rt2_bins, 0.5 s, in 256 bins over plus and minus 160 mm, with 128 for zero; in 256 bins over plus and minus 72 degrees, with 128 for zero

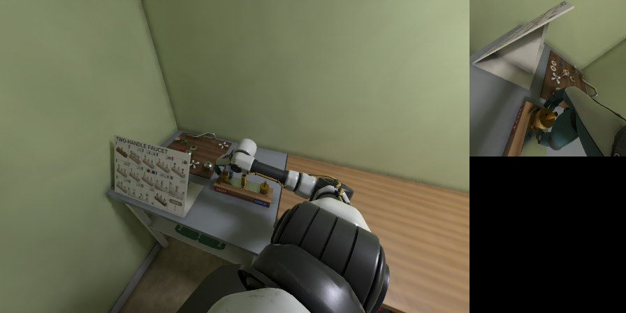R 427 -415 103, 0 -1 -100, 99 16 -1, 48, tips 15 15 124, 23 78 125, 6 78 125, -10 40 64, -22 39 57. Base. Head -48 42. Camera 46 -69 689, 50 -55 -67, -74 -67 0

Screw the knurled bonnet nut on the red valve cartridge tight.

0 129 127 128 127 128 202 128 128 128 128 128 128 128 128 128 128 128 129 129 128 128 130 128 128 128 128 128
